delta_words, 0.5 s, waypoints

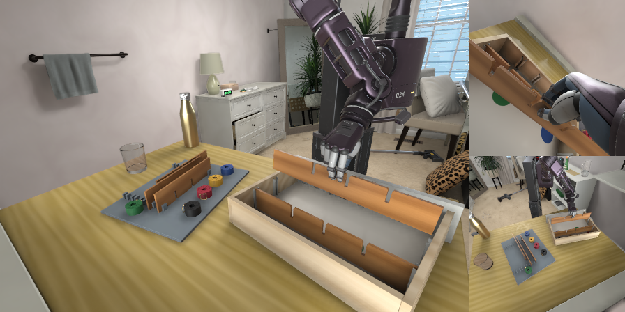R 213 254 458, -11 99 -1, -73 -8 -68, 2, tips 12 32 104, 19 46 105, 5 46 105, -9 36 47, -18 35 43. Base. Camera 391, -3 39 92, 100 7 0

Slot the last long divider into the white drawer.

R left 2 down 11 tipnear 1 cw 1 tipright 1 close 2t501511496i499495498m500495498r500500500l500500500 B500500500
